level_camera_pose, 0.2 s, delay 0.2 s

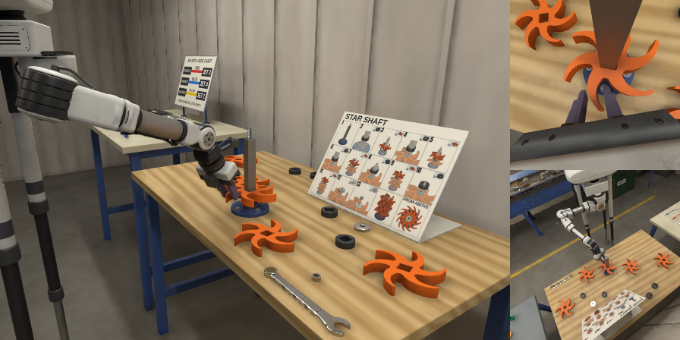R -74 387 1050, 30 85 43, 83 -1 -56, 29. Base. Camera 446, 0 29 96, 100 0 0
R481597512530585543583499444029 B500500500

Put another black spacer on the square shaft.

R481592511530585543583499444029
